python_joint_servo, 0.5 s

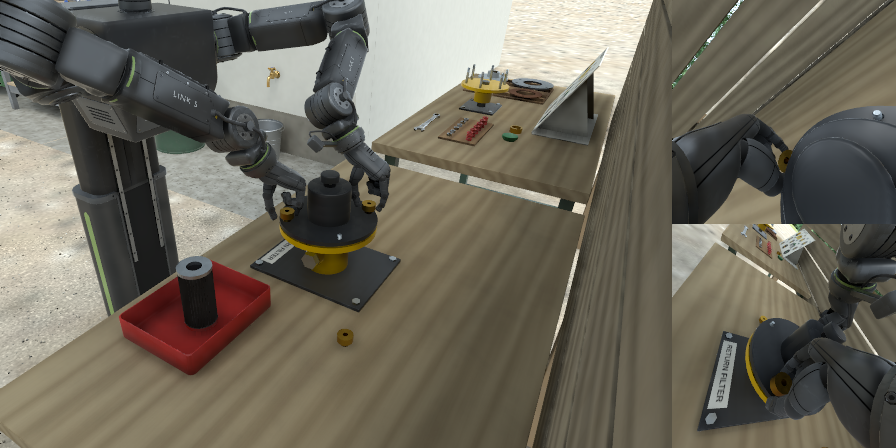R joints 118 35 -134 121 73 -23 37, 448 -56 134, -2 -1 -100, 54 84 -2, 19, tips 12 18 105, 13 62 105, 5 36 59, -8 34 53, -18 33 47. L joints 105 23 -119 101 59 -65 99, 565 61 136, 0 0 -100, -99 -15 0, 18, tips 13 -18 104, 13 -61 106, 5 -36 60, -9 -34 53, -18 -33 48. Torso joints 756. Base. Camera 906 -682 572, -42 75 -51, 86 51 4
right.servo_j([2.060, 0.611, -2.337, 2.109, 1.272, -0.406, 0.651])
right.gripper.move(0.019)
right.move_thumb(0.012, 0.018, 0.105)
right.move_index(0.013, 0.062, 0.105)
right.move_middle(0.005, 0.036, 0.059)
right.move_ring(-0.008, 0.034, 0.053)
right.move_little(-0.018, 0.033, 0.047)
left.servo_j([1.835, 0.403, -2.070, 1.769, 1.038, -1.143, 1.728])
left.gripper.move(0.018)
left.move_thumb(0.013, -0.018, 0.104)
left.move_index(0.013, -0.061, 0.106)
left.move_middle(0.005, -0.036, 0.060)
left.move_ring(-0.009, -0.034, 0.053)
left.move_little(-0.018, -0.033, 0.048)
torso.move(0.756)
base.move(0.000, 0.000, 0.000)

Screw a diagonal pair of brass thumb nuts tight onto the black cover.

right.servo_j([1.938, 0.680, -2.198, 1.985, 1.914, -0.471, -0.326])
right.gripper.move(0.010)
right.move_thumb(0.013, 0.026, 0.103)
right.move_index(0.013, 0.055, 0.104)
right.move_middle(0.005, 0.036, 0.062)
right.move_ring(-0.008, 0.034, 0.055)
right.move_little(-0.017, 0.032, 0.051)
left.servo_j([1.890, 0.255, -2.145, 1.676, 1.201, -1.286, 2.031])
left.gripper.move(0.000)
left.move_thumb(0.013, -0.024, 0.104)
left.move_index(0.013, -0.055, 0.104)
left.move_middle(0.005, -0.036, 0.062)
left.move_ring(-0.009, -0.034, 0.055)
left.move_little(-0.017, -0.033, 0.051)
